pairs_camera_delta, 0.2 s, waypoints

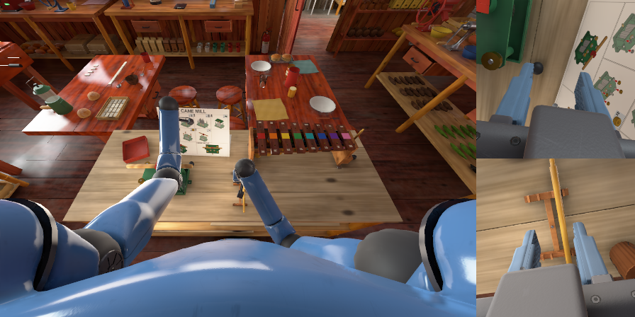R 25 114 802, 0 35 94, 100 0 0, 39. L -341 -101 840, -24 53 81, -6 -84 54, 48. Base. Head 0 57. Camera 1674, 0 -54 -84

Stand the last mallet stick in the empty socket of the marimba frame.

R: position x=-1 y=+9 z=+15 rotation rx=+0.0 ry=+0.1 rz=+0.0 | L: position x=-1 y=+9 z=+15 | base forward=+0 left=+0 turn_left=+0.0
